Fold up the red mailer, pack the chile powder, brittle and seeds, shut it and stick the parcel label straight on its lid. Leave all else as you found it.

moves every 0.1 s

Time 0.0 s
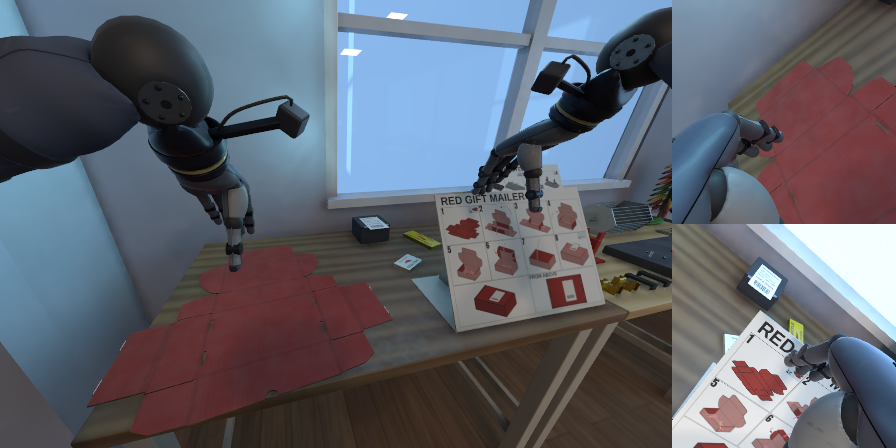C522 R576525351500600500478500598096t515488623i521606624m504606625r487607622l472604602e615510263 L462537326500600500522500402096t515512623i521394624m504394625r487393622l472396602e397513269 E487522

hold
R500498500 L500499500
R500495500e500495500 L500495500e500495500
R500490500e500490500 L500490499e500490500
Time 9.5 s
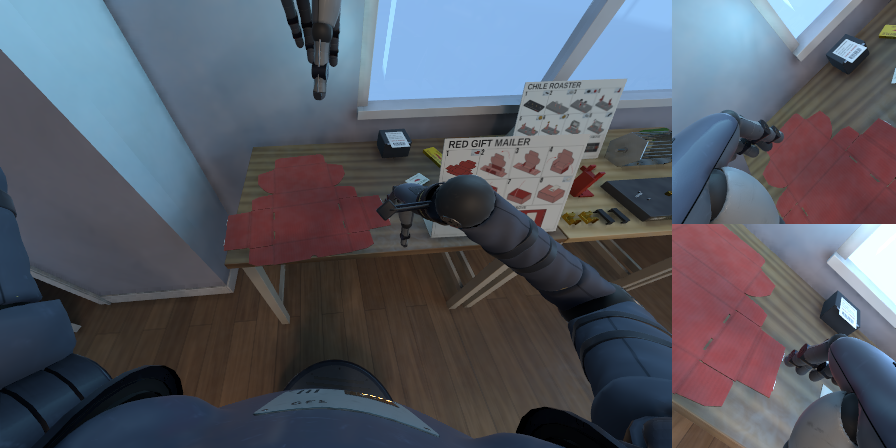C552 R533600334498600509484491598096t515488623i521606624m504606625r487607622l472604602e605592280 L495525338500600500491500400096t515512623i521394624m504394625r487393622l472396602e416502304 E505552

R484496496
R492498497501499500500
hold
hold
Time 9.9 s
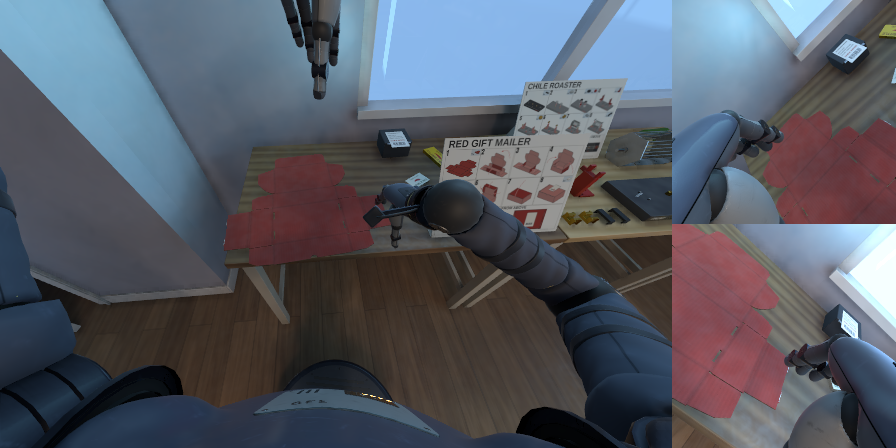C552 R528599332498599512482488598096t515488623i521606624m504606625r487607622l472604602e602592283 L495525338500600500491500400096t515512623i521394624m504394625r487393622l472396602e416501304 E505552

R500500500
hold
Rt502501500i500501500
Rt524515503i501509496m500505499r500501500
Rt552545494i503520490m500517497r499510496l499503498
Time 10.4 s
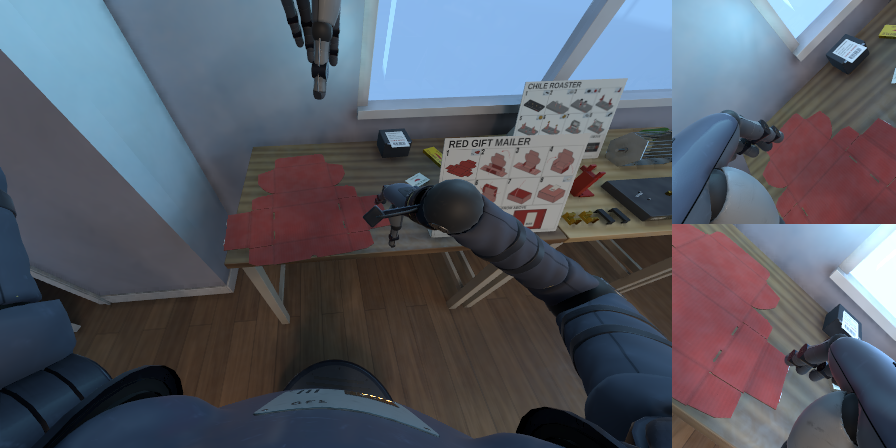C552 R528599333498599512482488598096t528495625i521609623m504609625r487607622l472604602e602592283 L495525338500600500491500400096t515512623i521394624m504394625r487393622l472396602e416501304 E505552

Rt558574475i505535475m500530490r498521491l496505496
Rt531590456i505532474m500538481r496526486l491512490
Rt495576457i503519482m500529481r496526482l489518483
Rm501515488
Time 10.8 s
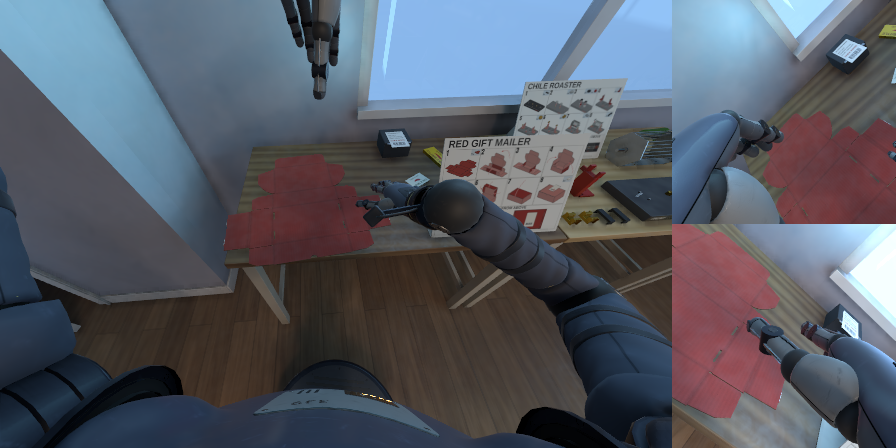C552 R528599333498599512482488598038t571592580i526640601m504649606r483638605l463617593e602592283 L495525338500600500491500400096t515512623i521394624m504394625r487393622l472396602e416501304 E505552

Rt482519490m501506493r498511489l496509490
Rt489507498i501503496l498503496
Rm500502498l499502497
Rt496502499 L500501500
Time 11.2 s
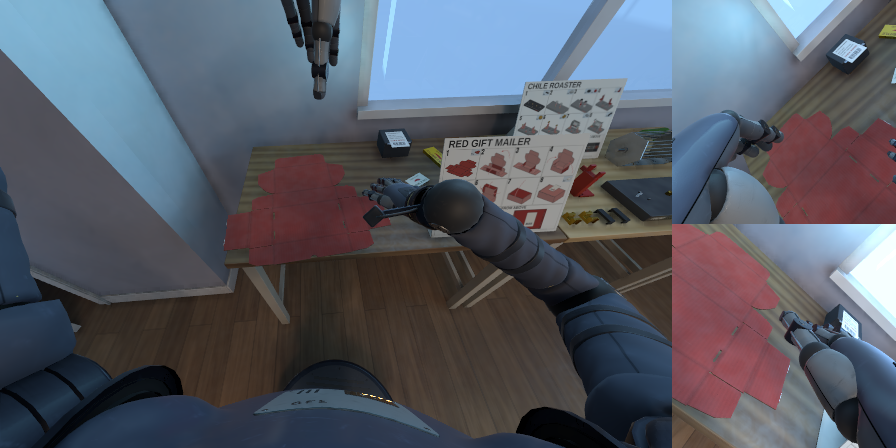C552 R528599333498599512482488598029t556603576i527640601m505653602r482645597l461620589e602592283 L495525338500600500491500400096t515512623i521394624m504394625r487393622l472396602e415501304 E505552

L500502502500501500500
Rt500501499 L500504504500502499500e499509506
L500506506499503499500e499514510
L500508509499503499500e499518512
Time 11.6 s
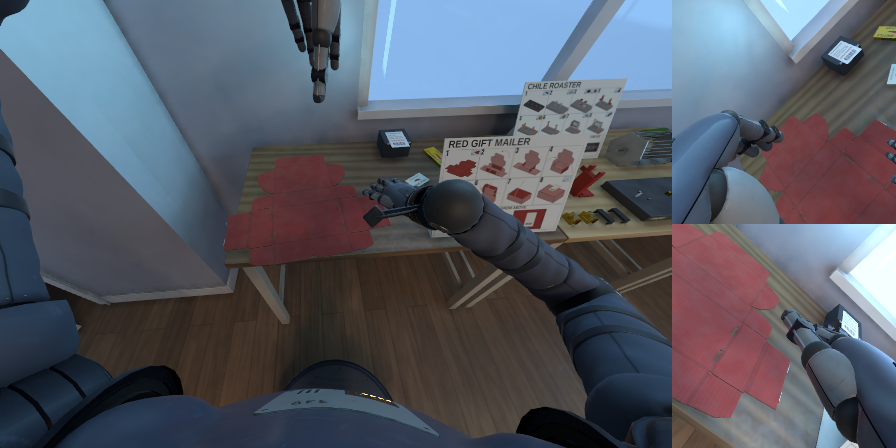C552 R528599333498599512482488598028t556604574i527640601m505653602r482645597l461620588e602592283 L495527340501600499487499401096t515512623i521394624m504394625r487393622l472396602e415505306 E505552

Rt499500500 L500510511499504498500e499522513
R500500500t497501500 L499512513499504498500e498526514
Rt496501500 L497514515499504497500e497530514
L495517516499504497500e496535514
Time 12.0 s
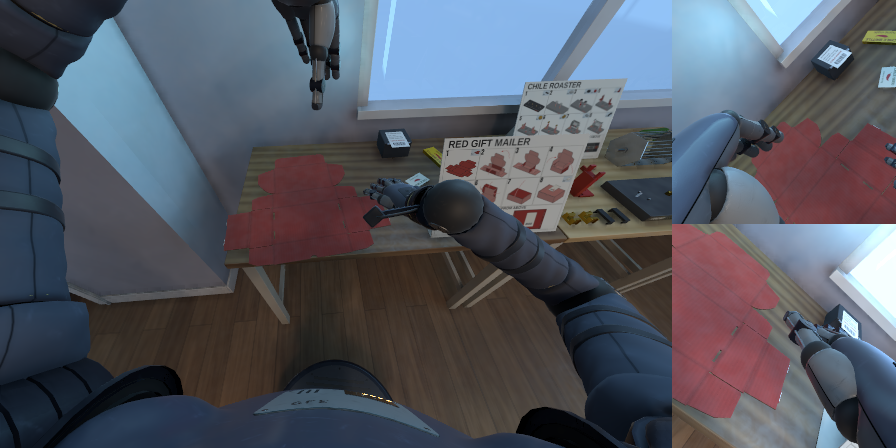C552 R528599333498599512482488598027t553605575i527640601m505653602r482645597l461621588e602592283 L494533346504600497481498402096t515512623i521394624m504394625r487393622l472396602e414516312 E505552

Rt502500500 L493520518498503496500e497539514
L490522521498502496500e496542512
L486525522498501496500e494545509
L483528522498500497500e496547507
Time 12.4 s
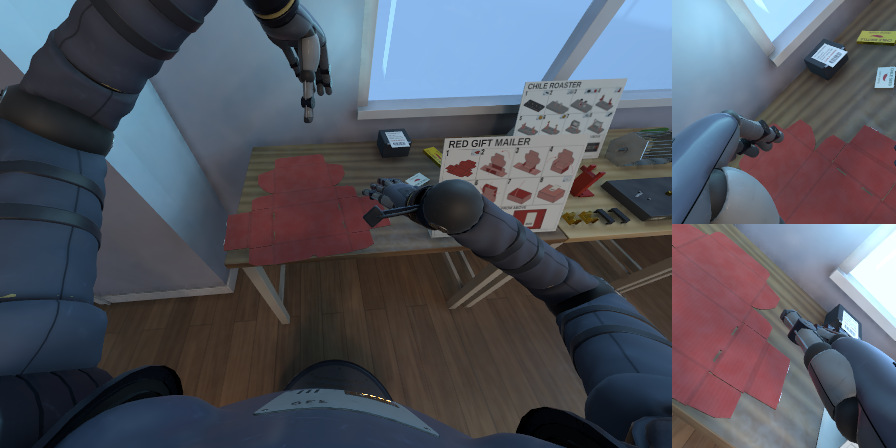C552 R528599333498599512482488598029t557603574i527640601m505653602r482645597l461621588e602592282 L489543355510599494479496402096t515512623i521394624m504394625r487393622l472396602e412534317 E505552

Rt499500500 L479531523498499497500e493550503
Rt498501500 L475535523498498497500e493551499
Rt499501500 L471539522497496498500e492552495
L468543520496495499500e494552492
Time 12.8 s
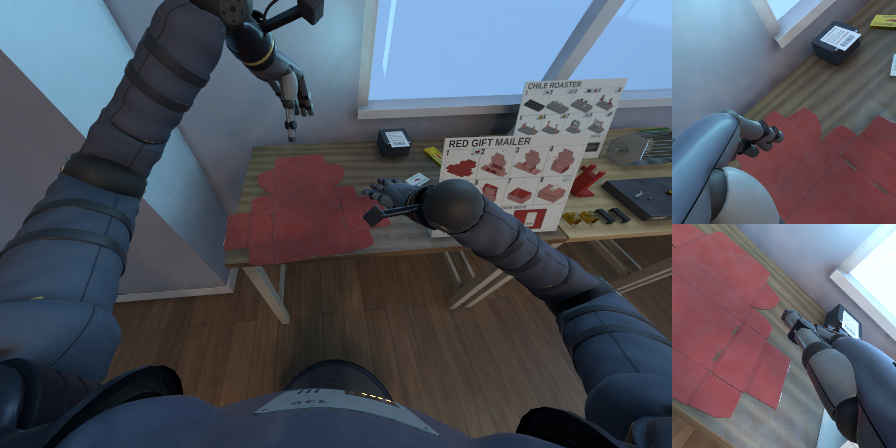C552 R528599333498599512482488598028t556604574i527640601m505653602r482645597l461621588e602592283 L478558365514598490483493402096t515512623i521394624m504394625r487393622l472396602e410555317 E505552

Rt501500500 L464545518496494499500e493549488
Ri500503496 L461548514496493500500e491547484
L458549510496492502500e491543481
L456550506495492503500e492540479
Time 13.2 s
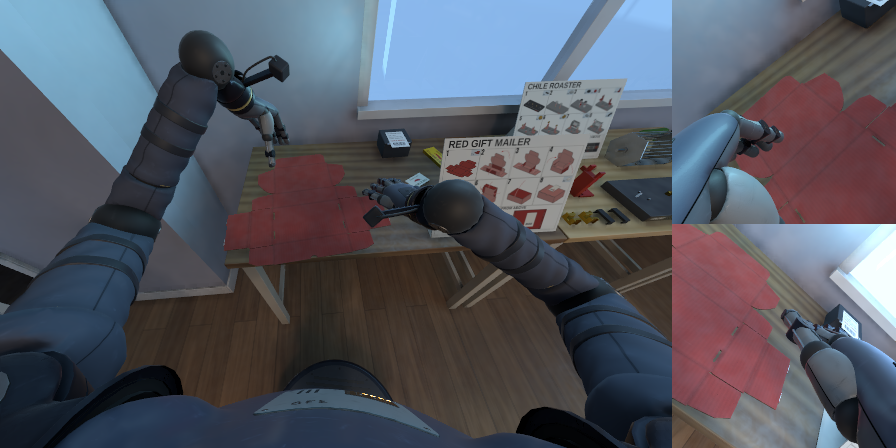C552 R528599333498599512482488598028t557604574i527640601m505653602r482645597l461621588e602592282 L461580370515598485493486401096t515512623i521394624m504394625r487393622l472396602e406576311 E505552

Rt499500500 L456549502495492504500e492537477
L457547498494493504500e492533477
L458544494494493504500e493529477
L460541492494493505500e493526477
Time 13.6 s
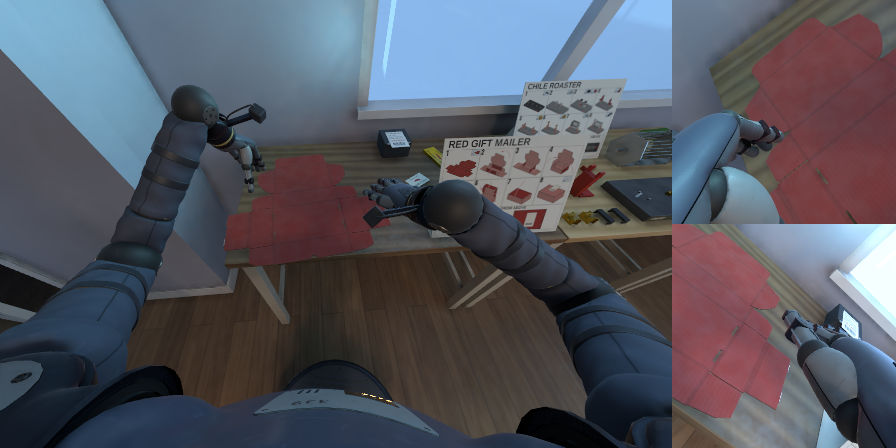C552 R528599333498599512482488598028t556604574i526640601m505653602r482645597l461621588e602592282 L442600369512597478505477403096t515512623i521394624m504394625r487393622l472396602e403591301 E505552

L463537490495493505500e494522478
L467532489495494505500e495518480
L471527488496496505500e495514482
L476521489496497504500e496511485
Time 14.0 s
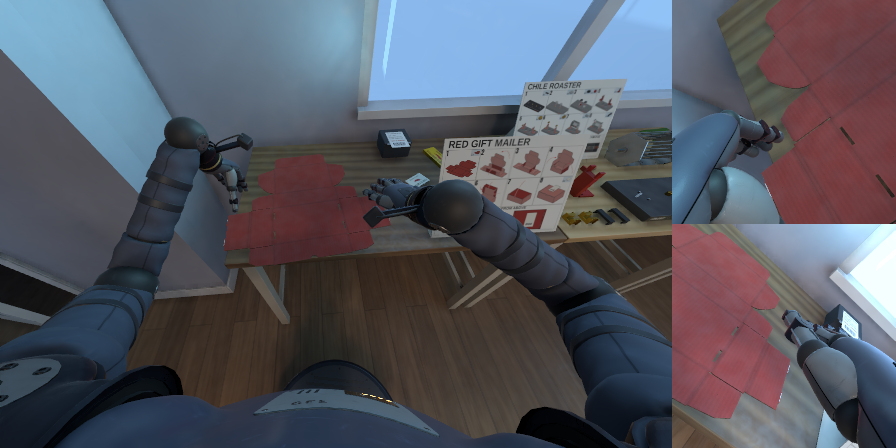C552 R528599333498599512482488598028t556604574i526640601m505653602r482645597l461621588e602592282 L428613364507596472514471405096t515512623i521394624m504394625r487393622l472396602e400599292 E505552

L482516492497497503500e497508489
L488511495498498502500e498505493
L494506497499499501500
hold
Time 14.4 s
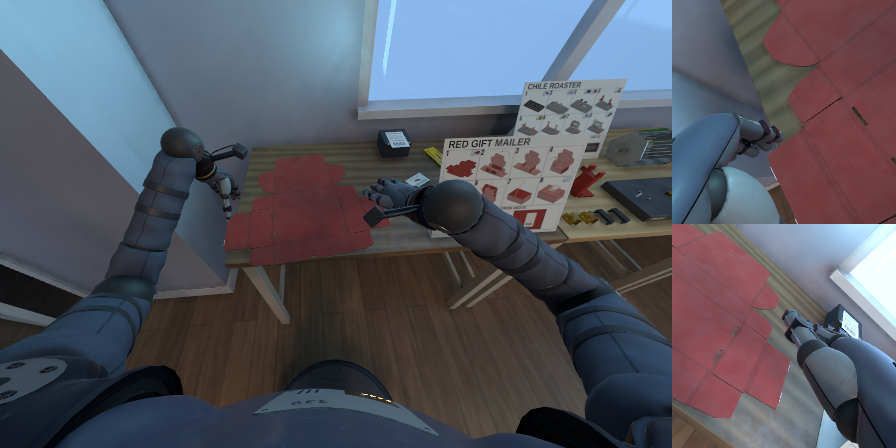C552 R528599333498599512482488598028t556604574i526640601m505653602r482645597l461621588e602592282 L424617362506595470517469406096t515512623i521394624m504394625r487393622l472396602e399602288 E505552

hold
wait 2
Lt501499500i500499500
Lt524485503i501491496m500495499r500499500
Lt552455494i503480490m500483497r499490497l499497498
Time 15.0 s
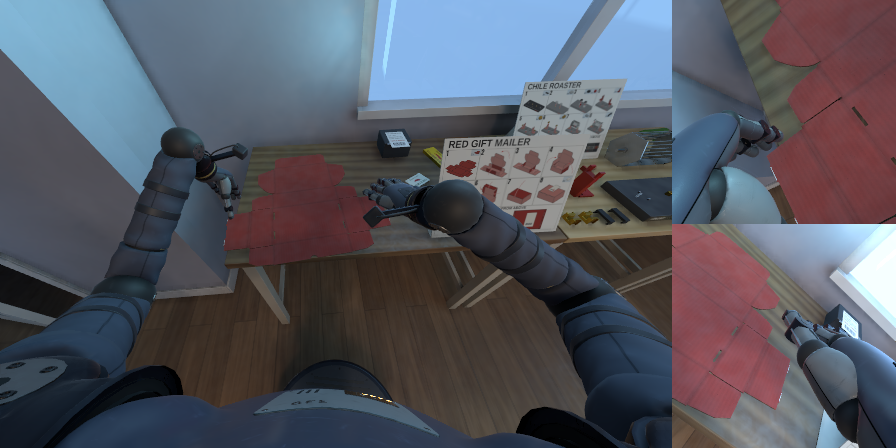C552 R528599333498599512482488598028t556604574i526640601m505653602r482645597l461621588e602592282 L424617362506595470517469406096t528505625i521391623m504391625r487392621l472396602e399602288 E505552

Lt559426475i505465475m500470490r497479491l496495496
Lt531410456i505468474m500462481r496475486l491488490
Lt495424457i503481482m500471481r496474481l489482483
Lm500485488
